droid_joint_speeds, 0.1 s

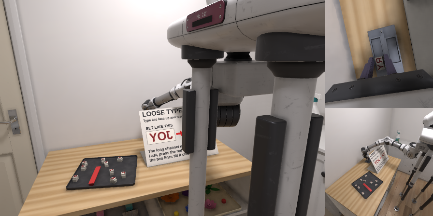R joints 16 99 -125 64 -82 79 135, 870 32 845, 1 -38 -93, -100 -1 -1, 30. Torso joints 681. Base. Camera -359 401 1358, 93 -29 -25, -30 -95 -3

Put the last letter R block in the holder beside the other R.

[0.05, 0.16, 0.07, 0.11, 0.06, 0.09, -0.01, 0.73, 0.001, 0.000, 0.000, 0.00]
